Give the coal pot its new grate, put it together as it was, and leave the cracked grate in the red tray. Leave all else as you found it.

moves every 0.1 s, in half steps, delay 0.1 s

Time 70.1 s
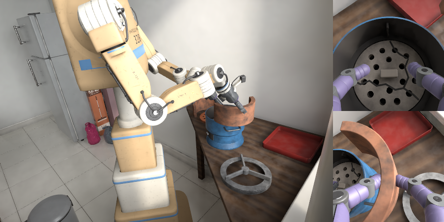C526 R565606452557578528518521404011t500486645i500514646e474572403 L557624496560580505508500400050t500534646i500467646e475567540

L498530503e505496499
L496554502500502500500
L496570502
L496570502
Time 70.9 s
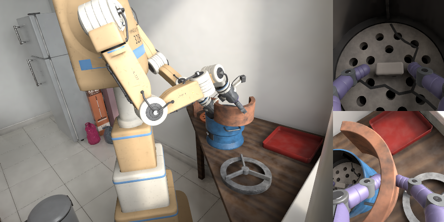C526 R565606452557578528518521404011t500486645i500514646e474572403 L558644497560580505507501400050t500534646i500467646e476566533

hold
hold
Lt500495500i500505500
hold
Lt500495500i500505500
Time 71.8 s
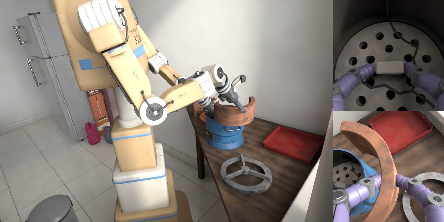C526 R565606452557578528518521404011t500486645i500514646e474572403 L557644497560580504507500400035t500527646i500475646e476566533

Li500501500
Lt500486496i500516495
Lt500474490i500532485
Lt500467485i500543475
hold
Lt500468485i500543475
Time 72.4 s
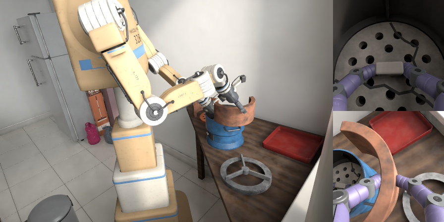C526 R565606452557578528518521404011t500486645i500514646e474572403 L557644497560580505507501400029t500524645i500479646e476566533

L497486501
L497470501
L499444502
L499418502e505502543
L497404501e511498541
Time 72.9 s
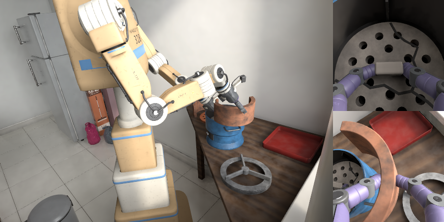C526 R565606452557578528519521404011t500486645i500514646e474572403 L557638497560580505507501400029t500524645i500478646e475567537

L497398501e513494533
L497420501e512494519
L500456500e508494507
L500488500500500500500e504498498
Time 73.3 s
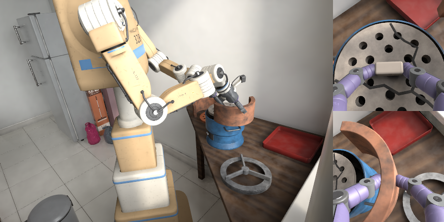C526 R565606452557578528519521404011t500486645i500514646e474572403 L557620497560580504507500400029t500524645i500478646e477566544

Le502498497
hold
hold
hold
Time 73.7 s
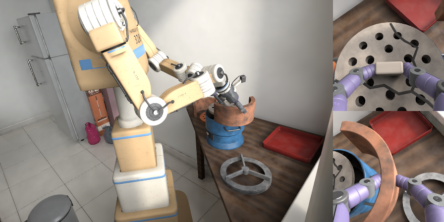C526 R565606452557578528518521404011t500486645i500514646e474572403 L557620497560580504507500400029t500524645i500478646e477566545

B500500498
B501501493
B502501484
B502502475
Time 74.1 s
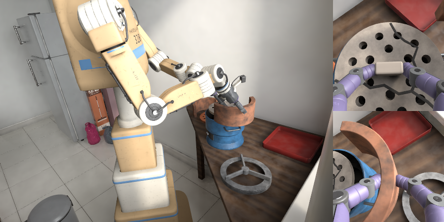C526 R565606451557578527517521404011t500486645i500514646e473572403 L558620495560580503505500400029t500524645i500478646e479566544

B503503467
B504503459
B505503452
B505504444
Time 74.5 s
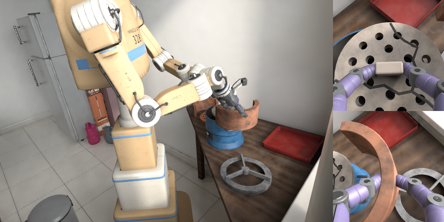C526 R563606441559578522509521403011t500486645i500514646e468572401 L560620486560580498497500400029t500524645i500478646e486566542

B506505437
B506505432
B507506427
B508506421
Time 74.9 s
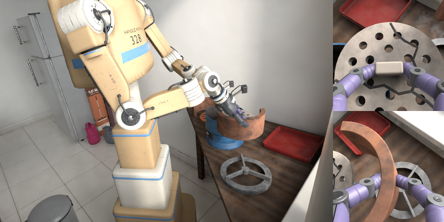C526 R557606420562578510489521403011t500486645i500514646e454572399 L563620464559580486477500403029t500524645i500478646e503566532

B508506418
B508506416
B508506414
B508506415
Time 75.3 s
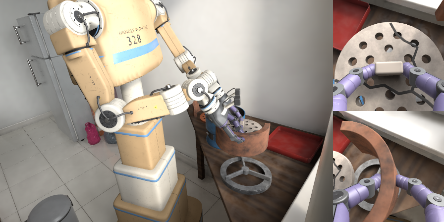C526 R546606399563578497469521407011t500486645i500514646e443572400 L561620441554580474457500410029t500524645i500478646e515566522

B509507414
B508507416
B508506415
B508506418
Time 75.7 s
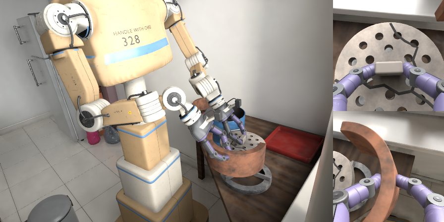C526 R528606378560578481448521417011t500486645i500514646e428572405 L553620416547580462436500423029t500524645i500478646e528566505

B508506423
B507505427
B506505433
Rt500530482i500460474 B506505438
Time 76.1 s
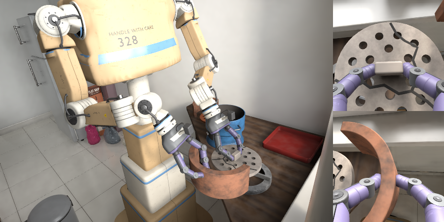C526 R507606363555578468430521431011t500486645i500514646e416572412 L540620394537580452421500439029t500524645i500478646e535566487

B506504445
B505503452
B504503459
B503503468
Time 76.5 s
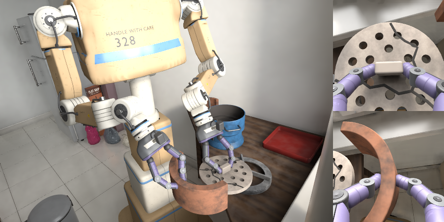C526 R490606356549578460420521444011t500486645i500514646e408572418 L528620381528580447412500453029t500524645i500478646e538566473

B502502476
B501501486
B500501494
hold
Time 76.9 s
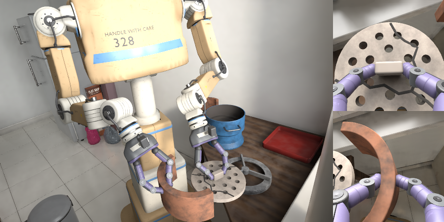C526 R482606353545578456416521450011t500486645i500514646e405572422 L521620376524580445408500460029t500524645i500478646e539566467

hold
hold
hold
L514498515
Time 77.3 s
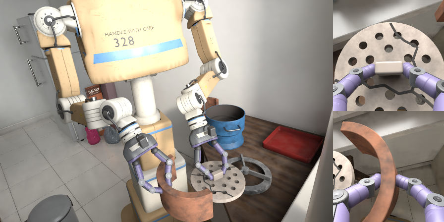C526 R482606353545578456416521450011t500486645i500514646e405572422 L521620375524580445408500460029t500524645i500478646e539566467

L531502530500498500500
L555508549500494500500
L569514560500492500500
L580518568500490500500
